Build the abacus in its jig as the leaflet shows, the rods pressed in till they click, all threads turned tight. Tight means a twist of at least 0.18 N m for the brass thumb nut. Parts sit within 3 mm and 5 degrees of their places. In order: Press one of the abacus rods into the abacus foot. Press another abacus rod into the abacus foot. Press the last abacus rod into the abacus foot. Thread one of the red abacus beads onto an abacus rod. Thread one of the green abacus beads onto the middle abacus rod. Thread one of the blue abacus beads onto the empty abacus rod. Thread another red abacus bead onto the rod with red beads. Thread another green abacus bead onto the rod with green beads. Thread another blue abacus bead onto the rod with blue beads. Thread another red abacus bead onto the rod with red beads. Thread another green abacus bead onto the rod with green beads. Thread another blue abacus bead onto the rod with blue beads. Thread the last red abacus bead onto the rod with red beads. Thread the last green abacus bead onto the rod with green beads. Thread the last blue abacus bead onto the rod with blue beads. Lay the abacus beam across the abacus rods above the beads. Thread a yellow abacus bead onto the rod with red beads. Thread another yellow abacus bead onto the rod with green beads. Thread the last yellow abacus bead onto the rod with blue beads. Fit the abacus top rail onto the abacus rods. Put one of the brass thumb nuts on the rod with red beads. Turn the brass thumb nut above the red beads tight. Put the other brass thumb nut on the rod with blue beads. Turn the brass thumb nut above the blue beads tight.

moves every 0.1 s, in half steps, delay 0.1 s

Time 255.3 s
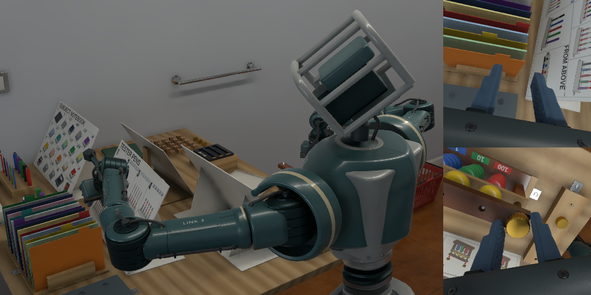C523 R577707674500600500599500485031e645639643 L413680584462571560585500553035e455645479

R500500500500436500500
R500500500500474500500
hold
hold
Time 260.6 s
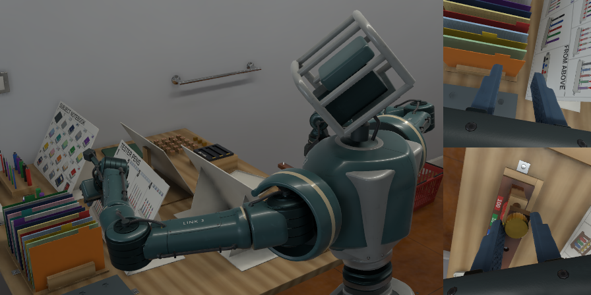C523 R577707674500600500479500402031e645639643 L413680584462571560585500553035e455645479

R498500501500394500500
R502502499500390500500
R500500500500392500500
R500500500498394501500
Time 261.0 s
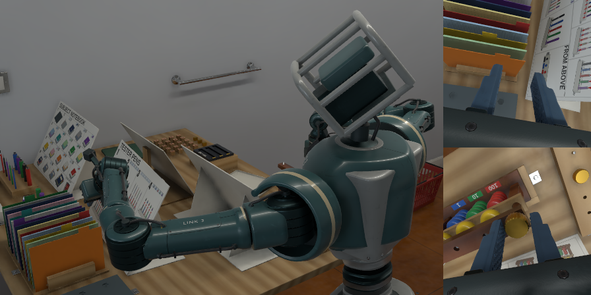C523 R577707674500600501553501415031e645639643 L413680584462571560585500553035e455645479

R500500500498392501500
R500500500500392500500
R500500500500392500500
R500500500500398500500
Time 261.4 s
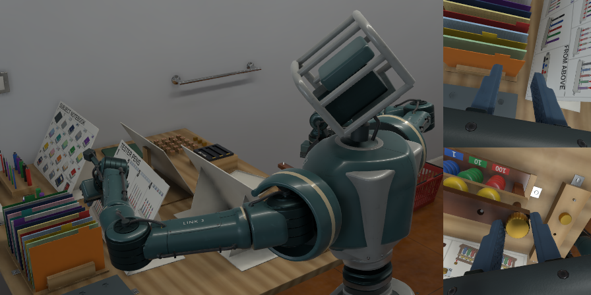C523 R577707674500600500594500466031e645639643 L413680584462571560585500553035e455645479

R500500500500436500500
R500500500500474500500
hold
R500500500500500500492
